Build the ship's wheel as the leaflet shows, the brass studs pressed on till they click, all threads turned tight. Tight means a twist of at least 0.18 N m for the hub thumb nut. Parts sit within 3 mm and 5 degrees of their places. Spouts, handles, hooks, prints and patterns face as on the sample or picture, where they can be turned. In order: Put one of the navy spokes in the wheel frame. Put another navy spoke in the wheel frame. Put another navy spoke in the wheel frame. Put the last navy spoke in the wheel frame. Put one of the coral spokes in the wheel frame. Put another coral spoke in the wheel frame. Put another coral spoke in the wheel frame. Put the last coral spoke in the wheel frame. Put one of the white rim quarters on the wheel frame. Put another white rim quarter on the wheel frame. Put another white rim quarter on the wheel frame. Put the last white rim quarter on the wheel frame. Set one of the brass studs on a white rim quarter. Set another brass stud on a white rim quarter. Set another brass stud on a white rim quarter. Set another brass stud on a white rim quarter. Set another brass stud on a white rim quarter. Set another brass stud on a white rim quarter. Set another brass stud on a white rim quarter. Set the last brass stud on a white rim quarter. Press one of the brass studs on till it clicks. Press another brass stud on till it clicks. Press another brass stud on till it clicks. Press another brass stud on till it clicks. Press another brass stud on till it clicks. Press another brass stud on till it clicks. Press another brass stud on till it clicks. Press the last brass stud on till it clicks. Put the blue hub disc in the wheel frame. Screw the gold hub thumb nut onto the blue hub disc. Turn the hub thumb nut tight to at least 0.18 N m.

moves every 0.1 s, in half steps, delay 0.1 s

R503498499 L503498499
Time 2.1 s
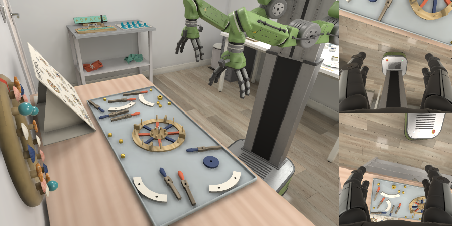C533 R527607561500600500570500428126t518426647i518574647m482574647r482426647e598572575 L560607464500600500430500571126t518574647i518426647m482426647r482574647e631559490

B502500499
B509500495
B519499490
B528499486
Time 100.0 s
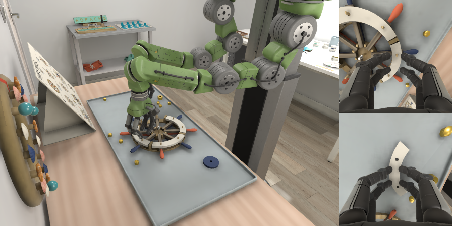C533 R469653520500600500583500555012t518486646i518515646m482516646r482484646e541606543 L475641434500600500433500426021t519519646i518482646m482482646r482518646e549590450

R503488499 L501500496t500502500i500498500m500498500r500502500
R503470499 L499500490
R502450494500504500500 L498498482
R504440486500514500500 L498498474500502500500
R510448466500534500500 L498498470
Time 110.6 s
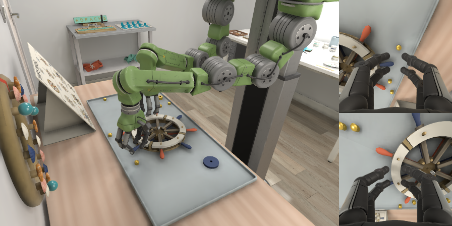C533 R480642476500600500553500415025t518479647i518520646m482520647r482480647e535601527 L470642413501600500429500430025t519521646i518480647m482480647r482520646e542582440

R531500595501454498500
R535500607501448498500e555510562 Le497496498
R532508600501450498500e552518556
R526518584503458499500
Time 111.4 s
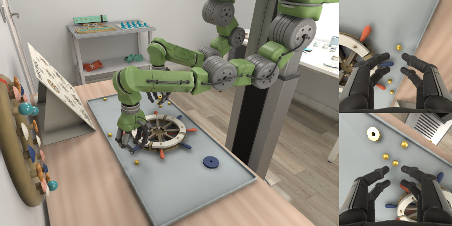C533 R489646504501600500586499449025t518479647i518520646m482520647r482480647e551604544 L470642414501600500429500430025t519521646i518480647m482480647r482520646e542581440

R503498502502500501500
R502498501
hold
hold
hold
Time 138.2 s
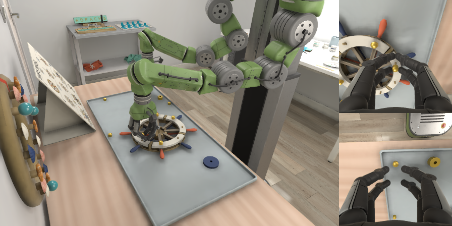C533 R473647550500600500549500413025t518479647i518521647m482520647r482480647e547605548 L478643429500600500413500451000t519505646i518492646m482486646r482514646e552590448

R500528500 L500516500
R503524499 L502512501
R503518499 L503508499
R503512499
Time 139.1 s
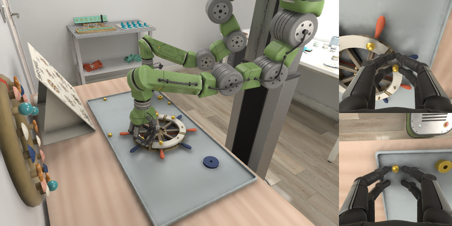C533 R472654550500600500549500413025t518480647i518520647m482520647r482480647e548608548 L477647429500600500413500451000t519505646i518492646m482486646r482514646e552591448

Rt500505500m500495500r500506500 L502494501t500510500i500492500m500497500r500502500
R502500501t500505500i500494500m500495500r500506500 L502492501t500514500i500487500m500495500r500505500
Rt500505500i500494500m500495500r500506500 L503488499t500512501m500494501
Rt500505500i500494500m500495500r500506500 L503484499i500493501m500496501
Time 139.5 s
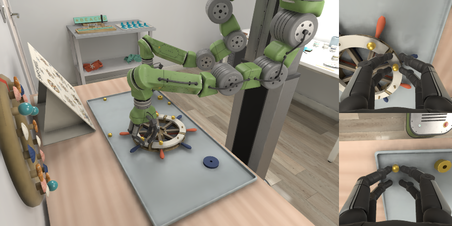C533 R473654549500600500549500413015t518486647i518517647m482514647r482487647e548608548 L478645429500600500413500451020t519518646i518482646m482482646r482518646e552591448

Rt500505500i500493499m500495500r500506500 L502482501
Rt500500499i500498499m500495500r500506500 L502480501
Rm500495500r500506500 L502484501
Rm500495500 Lt500499500i500501500
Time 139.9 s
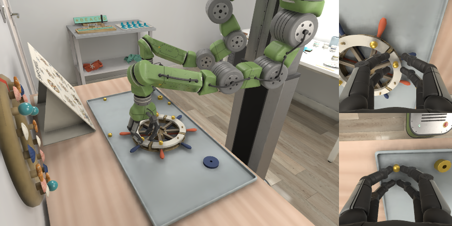C533 R472654549500600500549500413014t518487647i518517647m482508647r482493647e548608548 L478642429500600500413500451025t519520647i518479647m482480647r482519646e552589448

Rt500507498i500490497m500495497r500506497 L502496501
Rt500511497i500484495m500489494r500511494
Rt500514495i500481492m500484491r500516491
Ri500481492m500485492
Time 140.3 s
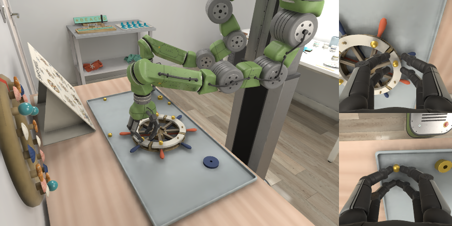C533 R472654550500600500549500413010t518490646i518516647m482506646r482496646e548608548 L478642429500600500413500451023t519519646i518480647m482480647r482519646e552589448

Rr500514492
hold
R502498501 L503500499t500503500i500497500m500497500r500503500
R502484501 L509500497t500509500i500492500m500492500r500508500
R503468499t500510496i500483494m500488495r500512494 L520498494t500509500i500491500m500491500r500509500
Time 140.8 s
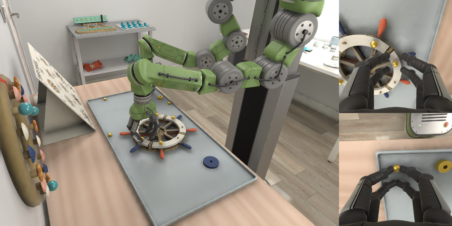C533 R472653550500600500549500413010t518490647i518516647m482506646r482495646e548608548 L478642429500600500413500451029t519523647i518478647m482478647r482522646e552589448

R501450496t500507498i500488496m500493497r500507497 L538498489502496501500
R499440487t500506498i500490497m500495498r500505498 L554498483502494501500
R494448470 L565498481500492500500
R493468450r500506497 L568498480498492499500
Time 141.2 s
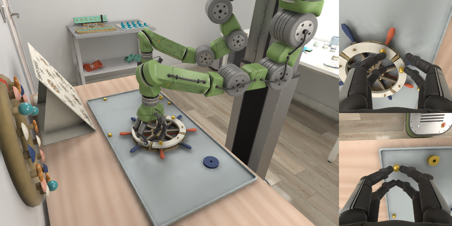C533 R472643547500600500549500413011t518489647i518516647m482507646r482495646e546602548 L488641426499600500415499447041t519529647i518471647m482471647r482529647e561592448

R494484433 L568500480501492498500
R498494422 L566500479501492498500
R509498413 L566500479501492498500
R521498406 L568500480499492497500
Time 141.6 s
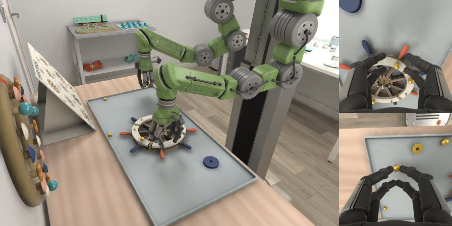C533 R471641531500600501549501413011t518489647i518516647m482507646r482495646e543602545 L501641422499600500418500442042t519529647i518471647m482471647r482529647e572595449

R531498398 L569500479498492499500
R540498392t500508497i500489496m500493497r500508497 L568500480500492500500
R548498383t500509496i500487495m500491496r500509496 L568500480501492498500e543512507
R555498376t500510495i500485494m500489495r500511495e502500475 L568500480501494498500e541518508
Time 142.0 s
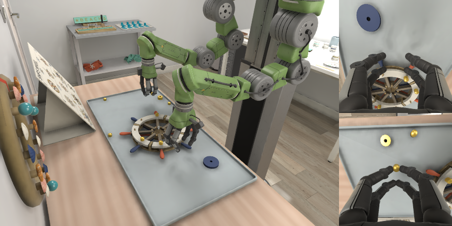C533 R479641508500600501549501413011t518489647i518516647m482507646r482495646e544604541 L516641417499600500422499438042t519529647i518471647m482471647r482529647e583597451

R566500367t500511495i500483493m500488494r500513494e503492471 L566500479501492498500e539518509
R578498360t500512495i500482493m500486494r500514493e501492462 L566500479499492497500e538514511
R587498354t500512494i500481492m500486493r500515492e498492453 L567500482499492497500e537510513
R593498351e496486440 L564502482500494500500
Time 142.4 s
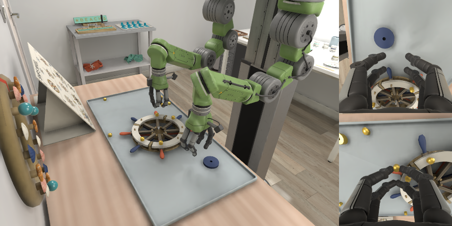C533 R494641479500600501549501413010t518489647i518516647m482506646r482495646e544602533 L529642413500600500425500433042t519529647i518471647m482471647r482529647e592601453

R590498360e497488436 L559508484500494500500
R581498381t500512495 L549518487501494498500
R554498421 L532520492
R529496459 L516516498
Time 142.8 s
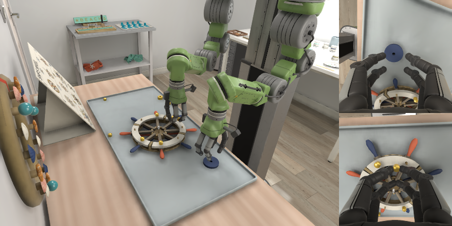C533 R510641455499600502549502413010t518490647i518516647m482506646r482495646e543600520 L539645410499600501428500431042t519529647i518471647m482471647r482529647e598603456

R510498488 L506508502
Rt500509497i500486495m500491496r500510496
R499500502t500506498i500490497m500495498r500505498
R499500502498500499500
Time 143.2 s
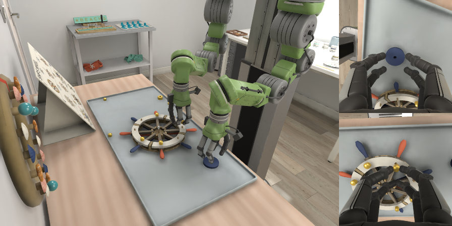C533 R511641453500600500549500413011t518489647i518516647m482507646r482495646e543600519 L540646410500600501428500431042t519529647i518471647m482471647r482529647e598603456

Rr500506497
hold
hold
R499498504 L501500503
L499500504
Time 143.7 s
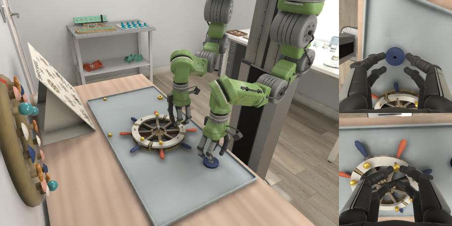C533 R511641453500600500549500413011t518489647i518516647m482507646r482495646e543600519 L540646410500600501428500431042t519529647i518471647m482471647r482529647e598603456

hold
hold
hold
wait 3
R501512503
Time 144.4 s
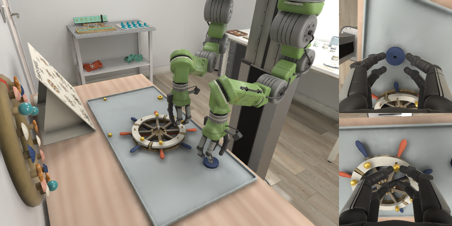C533 R511641453500600500549500413011t518489647i518516647m482507646r482495646e543600519 L540646410500600501428500431042t519529647i518471647m482471647r482529647e598603456

R499524502
R499524502
R501516503499500502500
R501512503
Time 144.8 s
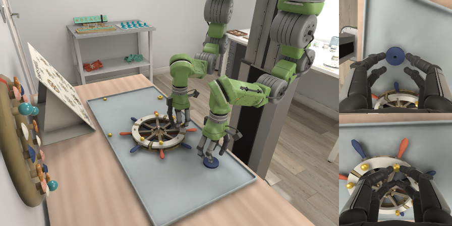C533 R510645453500600500549500413011t518489647i518516647m482507646r482495646e543603520 L540646410500600501428500431042t519529647i518471647m482471647r482529647e598603456

R503510502
hold
hold
R499500502t500505498i500492497m500495498r500505498
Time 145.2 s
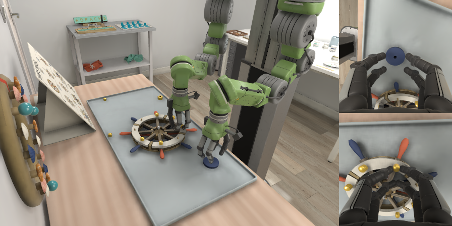C533 R511647453500600500549500413011t518489647i518516647m482507646r482495646e544604520 L540646410500600501428500431042t519529647i518471647m482471647r482529647e598603456

R499498502t500502499i500497499m500498499r500502499
R501496503t500499500i500501500m500501500r500499500
R501492503t500498500i500501500m500501500r500499500
R501486503t500498500i500502500m500502500r500498500
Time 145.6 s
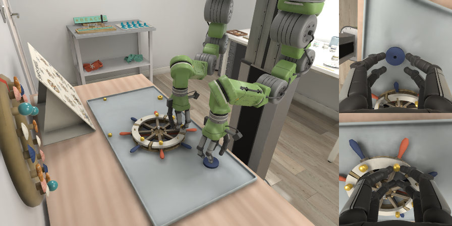C533 R511646453500600500549500413014t518488647i518518648m482508646r482493646e544604520 L540646410500600501428500431042t519529647i518471647m482471647r482529647e598603456

R501482503t500498500i500502500m500503500r500498500
R501478506t500495500i500505500m500507500r500493500
R500478514t500492499i500506499m500511500r500488500
R492486545t500494499i500503499r500489500
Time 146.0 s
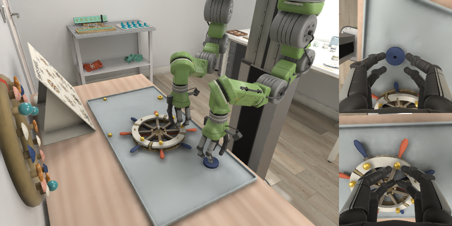C533 R510642454499600500549500413023t518482647i518522647m482514646r482487646e544602521 L540646410500600501428500431042t519529647i518471647m482471647r482529647e598603456

R483496580i500500499
R477500607i500498499
R477500622
R476500628i500498500
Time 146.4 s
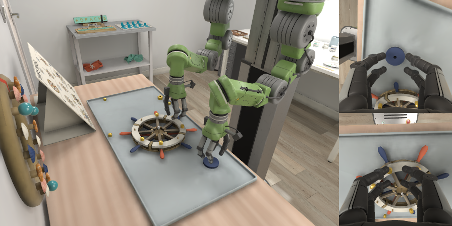C533 R506641474499600499549499413026t518479646i518522646m482520646r482480646e548603535 L540646410500600501428500431042t519529647i518471647m482471647r482529647e598603456

R475500625
R474500624e537500556
R476502621e538502544
R478510610e538504533
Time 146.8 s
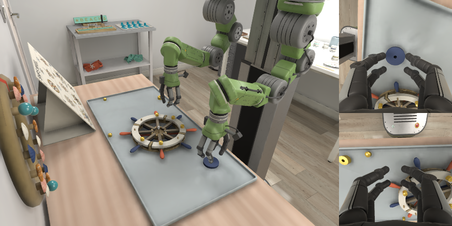C533 R501642499500600498549499413025t518479646i518520646m482520646r482480646e557603548 L540646410500600501428500431042t519529647i518471647m482471647r482529647e598604456

R483516592
R489520560
R494518532
R498512513
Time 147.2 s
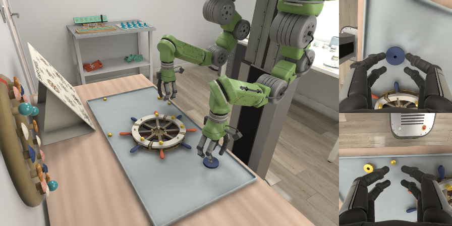C533 R498645513500600499549499413025t518479646i518520646m482520646r482480646e562604551 L540646410500600501428500431042t519529647i518471647m482471647r482529647e598604456

hold
hold
hold
hold
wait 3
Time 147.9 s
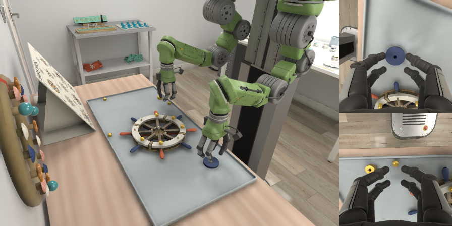C533 R498646513500600500549500413025t518479646i518520646m482520646r482480646e562605551 L540646410500600501428500431042t519529647i518471647m482471647r482529647e598604456

R503510499
R503522499
R502530501501498498500
R502530501
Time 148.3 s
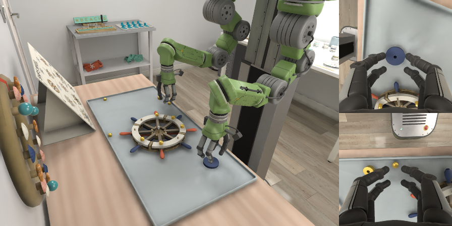C533 R498650513500600500549500413025t518479646i518520646m482520646r482480646e562607551 L540646410500600501428500431042t519529647i518471647m482471647r482529647e598604456

R502526501500500500500
R500518500
R502512501
R502508501
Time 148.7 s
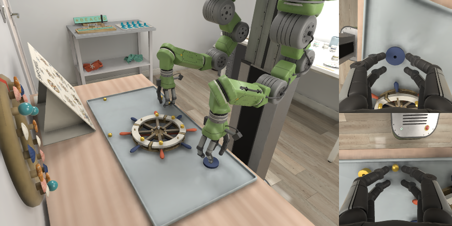C533 R498654513500600500549500413025t518479646i518520646m482520646r482480646e562609551 L540646410500600501428500431042t519529647i518471647m482471647r482529647e598604456

hold
hold
R502500501
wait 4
R503502499
hold
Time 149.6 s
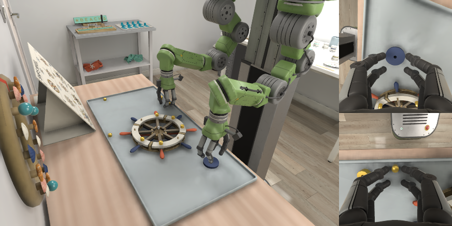C533 R498655513500600500549500413025t518479646i518520646m482520646r482480646e563610551 L540646410500600501428500431042t519529647i518471647m482471647r482529647e598604456

hold
Ri500501501
hold
Rt500504500i500496500m500496500r500504500
Ri500496500
Rt500504500i500495500r500504500
Rt500504500i500495500m500496500r500504500
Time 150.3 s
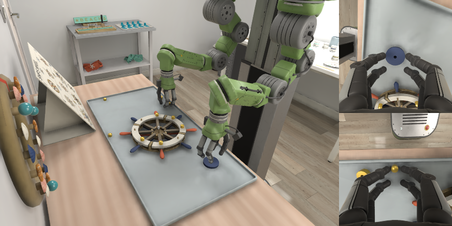C533 R498654513500600500549500413020t518483646i518518647m482517646r482482646e563610551 L540646410500600501428500431042t519529647i518471647m482471647r482529647e598604456

Rt500504500i500495500m500496500r500504500
Rt500504500i500494499m500496500r500504500
Rt500504500i500494499m500496500r500504500
Rt500504500m500496500r500504500
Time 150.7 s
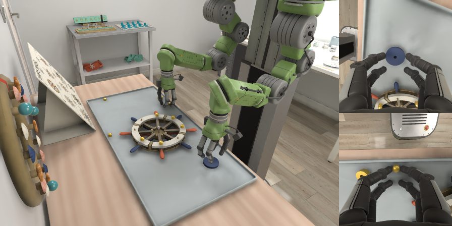C533 R498654513500600500549499413014t518487646i518517647m482513646r482487646e562610551 L540646410500600501428500431042t519529647i518471647m482471647r482529647e598604456

Rt500499500i500498499m500496500r500504500
Rm500496500r500505500
Rm500496500r500505500
Ri500499500m500496500r500505500
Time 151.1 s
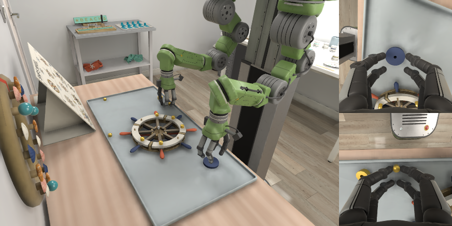C533 R498654513501600500549499413015t518487647i518518647m482508646r482491646e562610551 L540646410500600501428500431042t519529647i518471647m482471647r482529647e598604456

Rt500502499i500497499m500498499r500502499
Rt500507498i500490497m500493496r500508496
Rt500511496i500484494m500487493r500514493
Rt500511495i500482493m500485492r500515492
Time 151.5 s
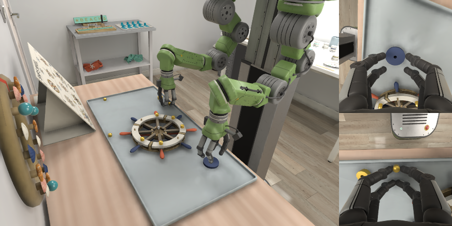C533 R498655513500600500549500413012t518489646i518517646m482506646r482494646e563610551 L540646410500600501428500431042t519529647i518471647m482471647r482529647e598604456

Rt500510496
R501500503m500486493
Rt500509496
Rt500508497i500485495m500488495r500512495
Rt500504498i500491497m500493497r500507497
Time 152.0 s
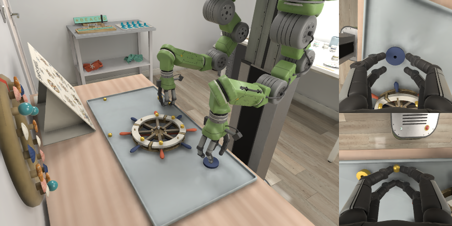C533 R498655513500600500549500413011t518489646i518516646m482506645r482495645e563610551 L540646410500600501428500431042t519529647i518471647m482471647r482529647e598604456

R502492501t500503499i500493498m500495498r500505498
R502478501
R499460497
R496444492t500505498m500494498
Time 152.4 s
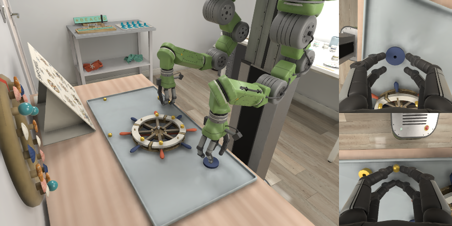C533 R498650513500600500549500413012t518488646i518516646m482506646r482494646e562607551 L540646410500600501428500431042t519529647i518471647m482471647r482529647e598604456

R483446472
R463460444
R449478421
R441490411i500492498m500493497r500507497
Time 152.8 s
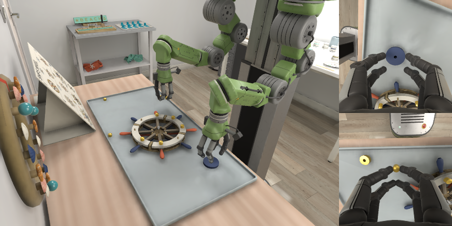C533 R491642502500600500549500413012t518488646i518516646m482506646r482494646e551603544 L540646410500600500428500431042t519529647i518471647m482471647r482529647e598604456

R439496407t500507497i500490497m500491496r500508496
R440498405t500508497i500489496m500490496r500510496e427486433
R440498405t500509496i500487495m500488494r500512494e430480432 L502498501
R440498405t500510496i500486495m500487494r500513494
